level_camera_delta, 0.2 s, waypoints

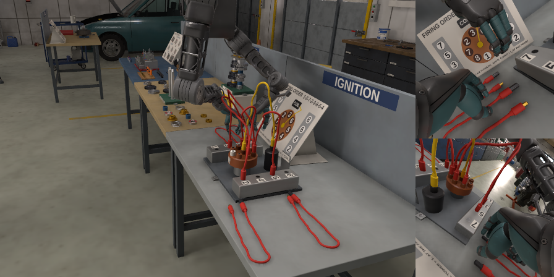R 251 583 1514, 7 100 -1, -91 7 -41, 29, tips 15 25 124, 21 69 125, 4 69 125, -12 69 122. L 139 643 1601, 2 100 -6, -98 1 -21, 25, tips 15 -27 124, 21 -67 125, 4 -67 125, -12 -67 121. Base. Camera 1500, 1 39 92, 100 -2 0

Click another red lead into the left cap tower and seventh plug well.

R508510507494514494500t500500500i500500500m500500500r500500500 L539507494491493500501t501500500i500499500m500500500r500500500 B500500500
